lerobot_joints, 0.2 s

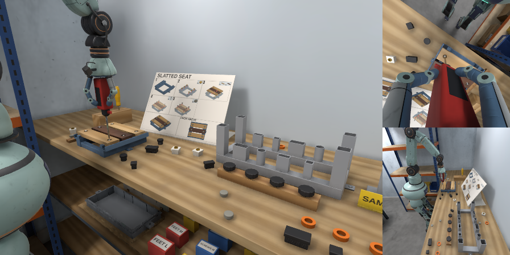R joints 0 4 133 4 38 -95, 325 14 197, 0 5 -100, -4 100 5, 38, tips 0 -24 143, 25 14 145, -26 12 145. Torso joints 307. Base. Camera -114 -726 354, 74 60 -30, 62 -78 -2
{"j1.pos": -0.4, "j2.pos": 3.9, "j3.pos": 133.0, "j4.pos": 4.5, "j5.pos": 37.9, "j6.pos": -95.3, "grip.pos": 27, "thumb_x.pos": 0.0, "thumb_y.pos": -23.6, "thumb_z.pos": 143.3, "index_x.pos": 24.6, "index_y.pos": 14.1, "index_z.pos": 145.0, "middle_x.pos": -25.8, "middle_y.pos": 12.3, "middle_z.pos": 145.1, "t1.pos": 306.8, "forward.pos": 0.0, "left.pos": 0.0, "turn_left.pos": 0.0}

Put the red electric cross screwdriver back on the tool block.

{"j1.pos": -3.4, "j2.pos": 2.7, "j3.pos": 132.5, "j4.pos": 3.9, "j5.pos": 39.3, "j6.pos": -91.7, "grip.pos": 15, "thumb_x.pos": 0.0, "thumb_y.pos": 14.4, "thumb_z.pos": 117.8, "index_x.pos": -21.7, "index_y.pos": -14.5, "index_z.pos": 100.0, "middle_x.pos": 24.9, "middle_y.pos": -10.1, "middle_z.pos": 99.1, "t1.pos": 306.9, "forward.pos": 0.0, "left.pos": -0.2, "turn_left.pos": 0.0}
